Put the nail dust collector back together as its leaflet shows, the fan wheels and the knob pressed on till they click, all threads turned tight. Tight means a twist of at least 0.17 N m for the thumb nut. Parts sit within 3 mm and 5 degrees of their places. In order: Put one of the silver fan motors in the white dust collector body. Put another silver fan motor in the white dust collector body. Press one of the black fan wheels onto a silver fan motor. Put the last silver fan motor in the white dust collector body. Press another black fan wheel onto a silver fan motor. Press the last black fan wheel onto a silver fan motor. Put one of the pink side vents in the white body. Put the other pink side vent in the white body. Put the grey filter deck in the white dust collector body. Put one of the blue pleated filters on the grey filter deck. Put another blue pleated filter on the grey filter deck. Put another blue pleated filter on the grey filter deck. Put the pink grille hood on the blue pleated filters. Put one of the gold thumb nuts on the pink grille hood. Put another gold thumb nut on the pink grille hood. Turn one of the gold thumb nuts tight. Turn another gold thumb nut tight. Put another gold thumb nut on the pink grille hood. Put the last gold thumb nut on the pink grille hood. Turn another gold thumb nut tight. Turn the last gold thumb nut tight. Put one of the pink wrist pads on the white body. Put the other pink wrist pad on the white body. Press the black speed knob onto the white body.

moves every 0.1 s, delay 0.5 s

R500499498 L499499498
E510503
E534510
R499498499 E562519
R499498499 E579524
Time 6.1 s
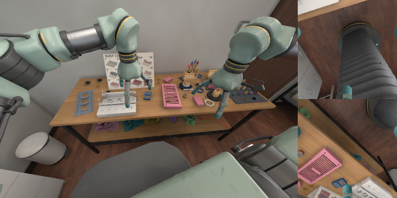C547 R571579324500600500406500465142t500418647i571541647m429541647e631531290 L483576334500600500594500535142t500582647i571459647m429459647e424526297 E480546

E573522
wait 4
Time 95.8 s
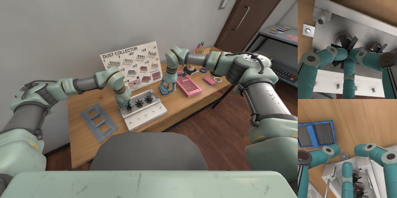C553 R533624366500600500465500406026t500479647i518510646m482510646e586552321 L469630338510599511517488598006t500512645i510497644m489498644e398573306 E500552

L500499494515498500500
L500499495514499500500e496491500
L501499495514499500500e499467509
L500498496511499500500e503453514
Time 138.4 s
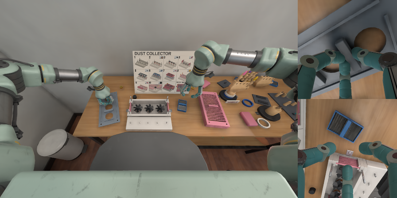C553 R559610346500600500475500403041t500472647i525515647m476514647e616541303 L429641352500600501471499596008t500516646i506492643m494492643e390546303 E500552

hold
L500497499
hold
R500500499 L501497499500501499500
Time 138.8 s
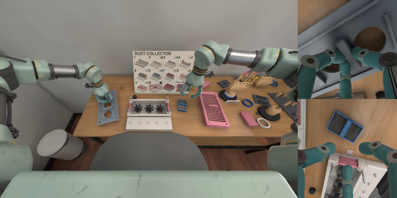C553 R559610346500600500475500403041t500472647i525515647m476514647e616541303 L429635352500600501471499596008t500516647i506492643m494492644e389543302 E500552

R500507499 L505493498500503499500
R500517499 L510488497500507500500
R500529499 L518479495500512500500
R501537499 L525472493500516500500
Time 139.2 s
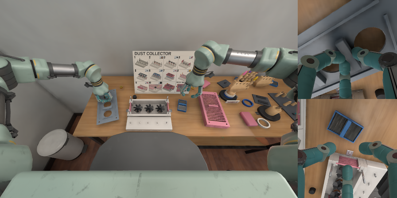C553 R559610346500600500475500403041t500472647i525515647m476514647e616541303 L429634352500600500471499596008t500516646i506492643m494492644e389543302 E500552

R501536498 L531466492500521500500
R501530499 L535463491500524500500
R500519499 L536461491500526500500
L536461491500527500500
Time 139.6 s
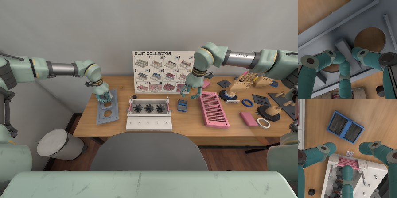C553 R559614346500600500475500403041t500472647i525515647m476514647e616543304 L431632351500600500476500597008t500516646i506492643m494492644e390541303 E500552

L534462491499527500500
L534463491499527500500
R500499499500499499500 L533464492500527500500e522474507
L533465492500527500500
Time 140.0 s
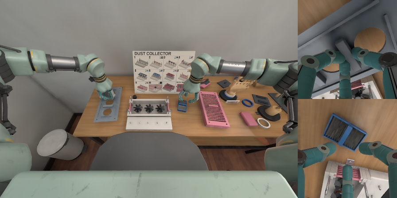C553 R560624346500600500475500403041t500472647i525515647m476514647e615549304 L441622349500600501499499600008t500516646i506492643m494492644e393535304 E500552

L533467492500528500500
R500498499500500500500 L534469491500528500500
L537473491500527500500
L539477491500527500500
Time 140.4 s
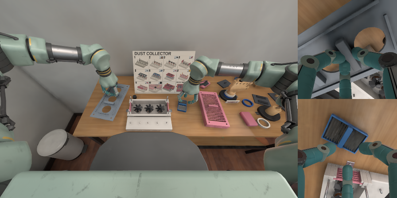C553 R559625346500600500475500403041t500472647i525515647m476514647e615550304 L451611347500600500526500596008t500516646i506492643m494492644e398528306 E500552

L541483491500527500500
L543488491500527500500i484515486m516516486
L544495491500527500500
L545501491500527500500
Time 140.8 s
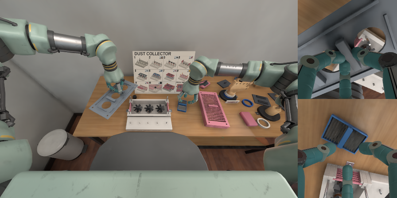C553 R559625346500600500476500403041t500472647i525515647m476514647e614550305 L461602345500600500553500585008t500516646i506492643m494492644e405521308 E500552

L544509491500527500500
L544514491500528500500
L544518491500528499500
R499499498 L544520491500527499500
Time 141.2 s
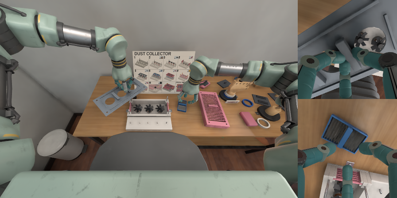C553 R559625346500600500476500403041t500472647i525515647m476514647e614550305 L474598343500600500574500567008t500516646i506492643m494492644e414518311 E500552

L545521492500527499500
L545522492500526500500
L543521492501525500500m517514486
L540520492501522500500
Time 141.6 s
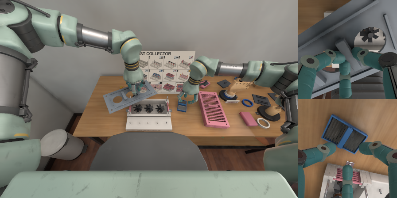C553 R559625346500600500476500403041t500472647i525515647m476514647e614550305 L487602341500600500590500544008t500516646i506492643m494492644e425520316 E500552

L532516493501517500500
L523512494500512499500
L514506496500507499500
hold
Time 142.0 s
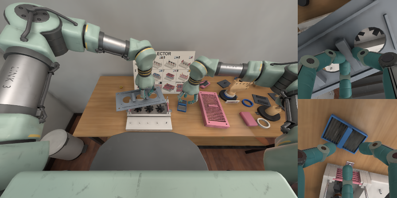C553 R559625346500600500476500403041t500472647i525515647m476514647e614550305 L500609339500600500598500518008t500516646i506492643m494492644e437524320 E500552

hold
hold
hold
L499502500
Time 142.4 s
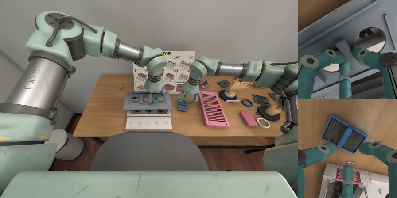C553 R559625346500600500476500403041t500472647i525515647m476514647e614550305 L509614338501600500600499503008t500516646i506492643m494492643e445528321 E500552

L498506500501500499500
L498510500
L498510500
L498510499
L499509499500500499500
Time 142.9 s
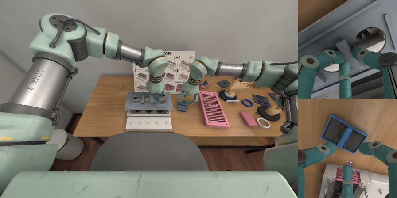C553 R559625346500600500476500403041t500472647i525515647m476514647e614550305 L510614337501600500600499501008t500516646i506492643m494492643e446528322 E500552

L499510498
L499510499
L498509499
L499509499
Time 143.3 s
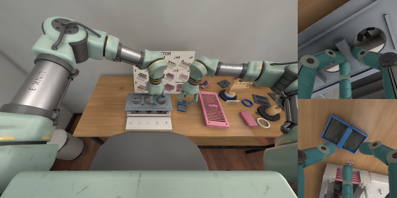C553 R559625346500600500476500403041t500472647i525515647m476514647e614550305 L510617338502600501600498501008t500516646i506492643m494492643e445531322 E500552

L499509499
L499508499
L499505499
hold
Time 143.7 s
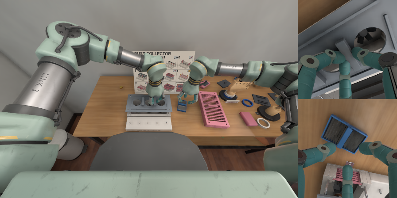C553 R559625346500600500476500403041t500472647i525515647m476514647e614550305 L509621338503600500600497501008t500516646i506492643m494491643e445533323 E500552

hold
hold
hold
hold
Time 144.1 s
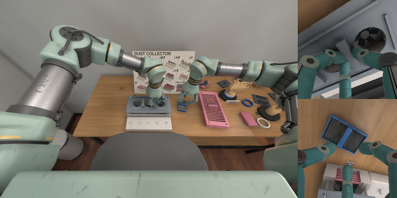C553 R559625346500600500476500403041t500472647i525515647m476514647e614550305 L509623338503600500600497501008t500516646i506492643m494492643e445535323 E500552

hold
L498499498
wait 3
L499498499i483514486m516515486
hold
hold
L499503499
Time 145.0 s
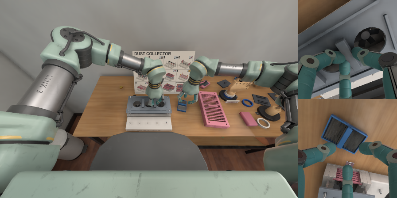C553 R559625346500600500476500403041t500472647i525515647m476514647e614550305 L509624338503600500600497501008t500516646i506492643m494492643e445535323 E500552

L499509499
L499515499
L499517499
L499516499
L499513499
L499510499
L499506499
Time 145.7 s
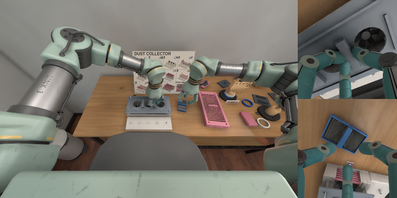C553 R559625346500600500476500403041t500472647i525515647m476514647e614550305 L509625338503600500600497501008t500516646i506492643m494492643e445537323 E500552

L499503499
hold
hold
L499500499t500483491i487511490m513511490
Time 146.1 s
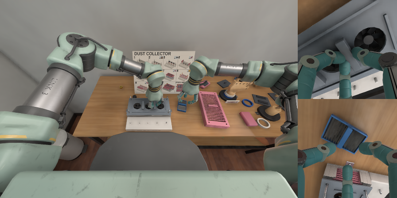C553 R559625346500600500476500403041t500472647i525515647m476514647e614550305 L509631338503600500600497501008t500516646i506492643m494492643e446540324 E500552

L499498499t500494497i496504497m504504497
Lt500501500i501500500m499500500
Lt500502500i502499500m498499500
Lt500503500i503499500m498499500
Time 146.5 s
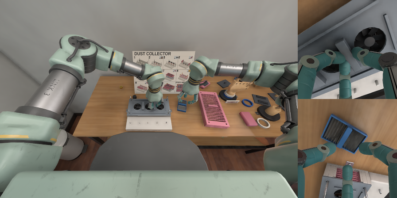C553 R559625346500600500476500403041t500472647i525515647m476514647e614550305 L509631338503600501600497501008t500516646i506491643m494491643e446541324 E500552

Lt500504500i503498500m497499500
Lt500508500i511497502m488497502
Lt500506500i512497503
Li510499502m490498502
R499500499
R500505500 Li504500501m495499501
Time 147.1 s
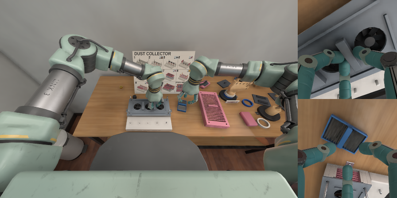C553 R559625346500600500476500403041t500472647i525515647m476514647e614550305 L509631338503600500600497501014t500519647i508490643m492490644e446540324 E500552

R500512501 Li502500501
R500521501 Lm496499502
R500528501
R500531501 Li501499501
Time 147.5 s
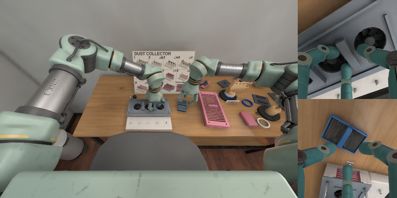C553 R559625346500600500476500403041t500472647i525515647m476514647e614550305 L509631338503600501600497501032t500526647i519488646m481488646e446540324 E500552

R500530500 Lm497500501
R500524500
R499518500t500505500i496497500m505497500 Li501500500
R499511499t500512500i490494500m511494500
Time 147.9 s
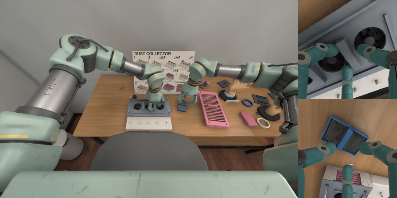C553 R559629346500600500476500403041t500472647i525515647m476514647e614553305 L509631338503600501600497501034t500526647i521488646m478487646e446540324 E500552

R499506499t500512500i490494500m511494500
Rt500511500i489494500m510494500 L499500498m498499501
Rt500504499i495497498m505497498
Rt500509495i489493493m512493493
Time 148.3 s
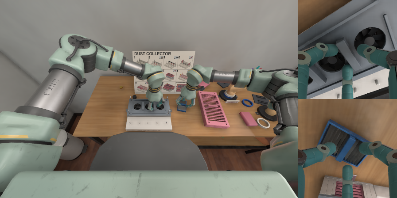C553 R560638347500600500476500403040t500472647i524515647m476514647e613558306 L509631338503600500600497501035t500526647i522488647m478488647e446540324 E500552

Rt500516490i483488487m519488486
Rt500518489i481487486m519486485 Li499500500
Rt500518490i486487490m514486490
R499497498t500517491i489487492m510486492 L499498499
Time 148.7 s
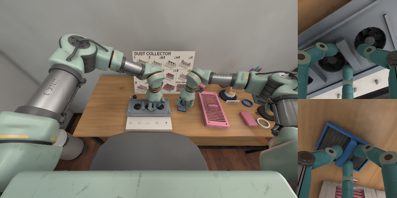C553 R560640347500600500476500403017t500484647i514509647m486509647e613559306 L509631338503600501600497501035t500526647i522488647m478488647e446540324 E500552

R499490499e500493501 L499491499500499500500
R498481499i490486491m509485491e499488502 L498480500500497500500t500503500i503498500m495497501
R496467499500498500500t500519489e501479501 L494466505500493500500m496497500
R492454497500497500500 L488456511500488500500m499499499
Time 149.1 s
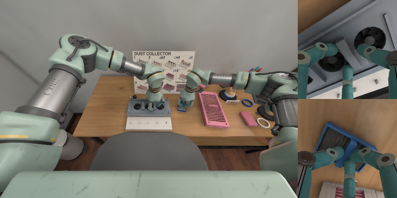C553 R560640347500600500476500403007t500485645i507508643m495508642e613559306 L509631338503600500600497501035t500526647i522488647m478488647e446540324 E500552

R484444495500495500500t500519490i491486492m508485492 L479454520500484500500m501500499
R475440493500493500500 L469458527500481500500
R462441491500492500500 L454467531500478500500
R452447488500491500500t500520489i492486492m507485492 L442479532499475500500
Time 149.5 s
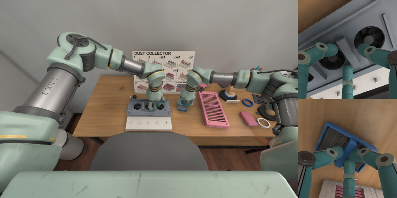C553 R559637347500600500476500403006t500485646i507507643m494507643e613556305 L509627338502600500600498504041t500528647i524486647m474485647e445537323 E500552

R443455486500492499500 L432490530499472500500
R437464484500491500500i493486492m507484492 L427499527499470500500
R435476484500492500500 L424505524500469501500e453505490
R438488484500492500500t500521488i494485492m506484492 L424508522500469501500e454506488
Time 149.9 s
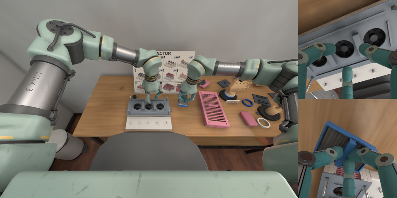C553 R554620345500600500482500402006t500484646i507506643m494506643e611546307 L502614345502600501598498521042t500529647i525486647m475485647e438530322 E500552

R446505486500493500500 L424510522500469501500
R457520488500494500500i495485493m505484493 L424509522500468501500
R470533492500495500500 L424510522499468501500
R482538495500495500500 L424510522500468501500
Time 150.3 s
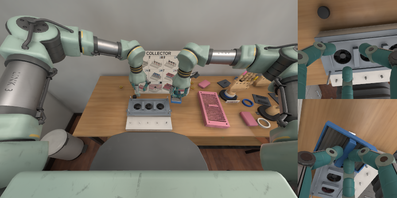C553 R537608341500600501491501400006t500484646i507506643m494506643e601539313 L482613354502600500587498549042t500529647i525486647m475485647e424529318 E500552

R491535497i496485493m504484493 L424510521500469501500
R497528498500497501500 L425510521500469501500
Rt500522487i497485494m503484494 L425510521500470501500
L425510521500470501500
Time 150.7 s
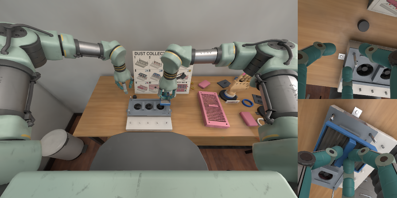C553 R523612338501600500497500400006t500484646i507506643m494506643e590542319 L459616361501600501567499574042t500529647i525486647m475485647e411532314 E500552

R501502499 L425509521500472501500
L427509521500473500500
L433508519500477500500
L441507516501480501500
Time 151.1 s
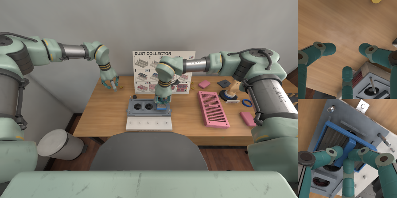C553 R520622337500600500501500400007t500484646i507506643m494506643e587548320 L437619367501600500540500592042t500529647i525486647m475485647e402536310 E500552

L455505512501485501500
L468503508501490501500
L482501504500494501500
hold
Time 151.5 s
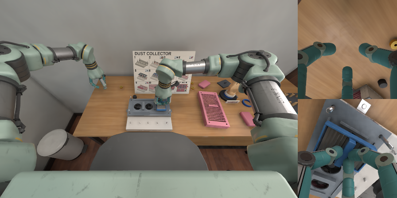C553 R520623337500600500501500400007t500484646i507506643m494506643e587549320 L415623374501600500513500599042t500529647i525486647m475485647e398541308 E500552

hold
L500498499
hold
Rt500523486m502484494
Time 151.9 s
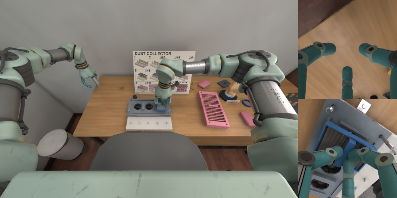C553 R520623337500600500501500400007t500484646i507506643m494506643e588549320 L403624377500600500500500600042t500529647i525486647m475485647e398545309 E500552

hold
hold
hold
L503498498
R501499499
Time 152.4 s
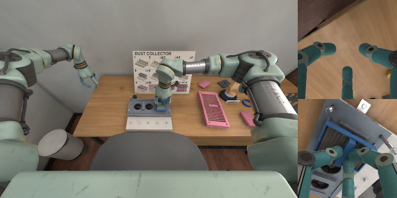C553 R520623337500600500501500400007t500484646i507506643m494506643e587549320 L401625378500600500499500600042t500529647i525486647m475485647e399545309 E500552

L503497498
hold
hold
hold
R503501497505501501500
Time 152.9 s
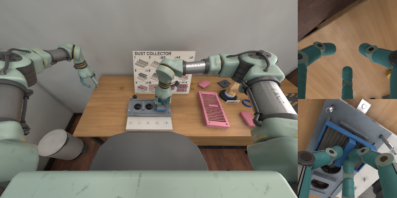C553 R520623337500600500501500400007t500484646i507506643m494506643e588549320 L402625378500600500499500600042t500529647i525486647m475485647e399545309 E500552

R505502496508501503500t500526483i494483492m506482491
R505505495509501503500t500527483i493483492
R503506496t500527482m506481491
R500505498
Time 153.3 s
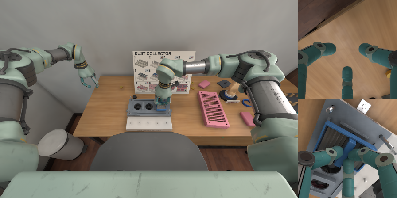C553 R520623337500600500501500400007t500484646i507506643m494506643e587549320 L402624378500600500499500600042t500529647i525486647m475485647e399545309 E500552

R497503499i494482491m505481491
R497503499 L501499498
R499503499
R501503497
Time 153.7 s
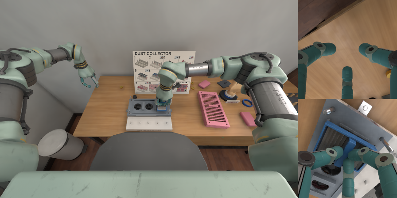C553 R521624337497600508500508400006t500484646i507506644m494506643e591550319 L402624378500600500499500600042t500529647i525486647m475485647e399545309 E500552

R502502495
R502502496497500500500
R501504498495500501500
R501507501494500500500
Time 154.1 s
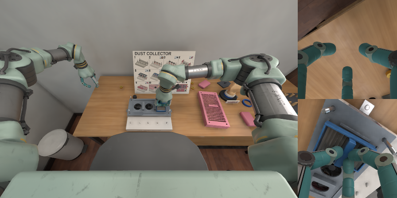C553 R521625337497600508500508400006t500484646i507506643m494506643e590551319 L402624378500600500499500600042t500529647i525486647m475485647e399545309 E500552

R501509501494500500500
R501511501
R502512500
R502513499
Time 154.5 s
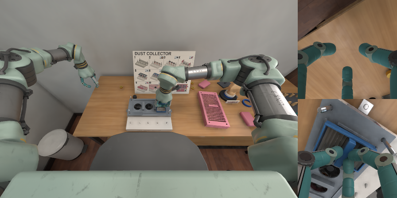C553 R521626336497600507500507400006t500484646i507506643m494506643e590552319 L402624378500600500499500600042t500529647i525486647m475485647e398545309 E500552

Rt500523488i481487484m519487484
hold
hold
hold
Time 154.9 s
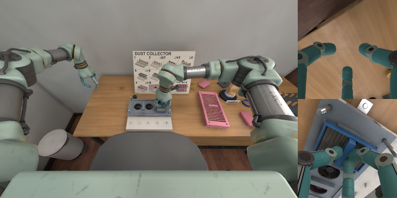C553 R521628337497600502500502400006t500484645i507506643m494506643e589553320 L402624378500600500499500600042t500529647i525486647m475485647e399545310 E500552

Rt500520489i482485485
hold
hold
R502505497t500511495i491492493m509492493
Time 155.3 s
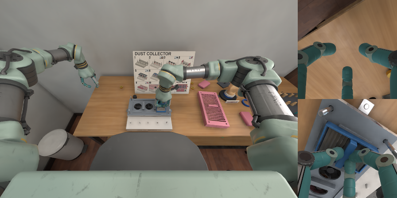C553 R521628338497600503500503400006t500486644i506508643m495508643e589554320 L402625378500600500499500600042t500529647i525486647m475485647e399546310 E500552

R502500497t500500501i499500500m501500500
R502499497t500498500i501501500m499501500
Rt500497500i502501500m498501500
Rt500496500i503501500m497501500
Rt500494501i507502501m492503501
Rt500491502i509502502m490502502
Rt500490503i509502503m490502503
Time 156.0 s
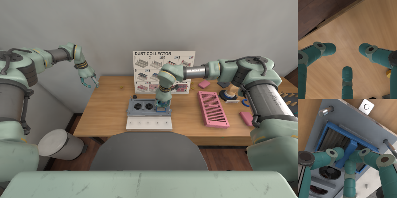C553 R521628337497600503500503400008t500485644i507509643m494509643e589553320 L402625378500600500499500600042t500529647i525486647m475485647e399545310 E500552

R501498499t500490503i508502503m493501502 L501498499
R501492499t500492503i508502503m495501502 L501494499500495500500
R502484499500499500500t500488502i512504503m492503502 L502488499500490500500
R505471500500497500500t500490501i512505502m494502501 L502480498501481500500
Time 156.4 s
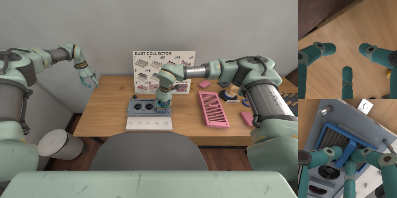C553 R521628336497600502500502400017t500481644i512510644m489511644e589553319 L402624378500600500499500600042t500529647i525486647m475485647e399545309 E500552

R510460500500495500500t500500499i504502500 L501473497501474500500
R521457501500493500500t500506499i499500499 L501467497501466500500
R533462502500491499500 L501464497500460500500
R548474505500489499500 L501463498500456500500
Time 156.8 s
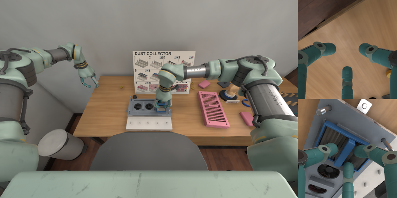C553 R521627336497600501500501400034t500471647i520512646m480512646e590552319 L402624378500600500497500600042t500529647i525486647m475485647e399545309 E500552

R560487507500488499500 L501463498500454500500
R569497508499487499500t500501500 L501463498500453500500
R573502508499486499500 L501463498500453500500
R574504508500486498500 L501462498500453500500
